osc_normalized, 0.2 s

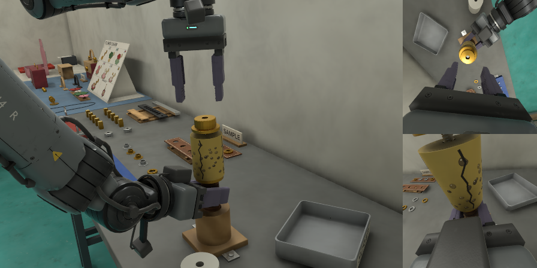R 308 -55 100, 87 36 -34, 38 -93 0, 34. L 305 -37 277, 0 0 -100, -85 53 0, 54. Base. Camera 67 -605 417, 36 87 -33, 91 -41 -7

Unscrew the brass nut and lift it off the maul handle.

[0.000, 0.000, 0.000, 0.000, 0.000, 0.000, 0.53, -0.001, -0.037, -0.016, 0.001, 0.001, -0.202, -0.16, 0.000, 0.000, 0.000]
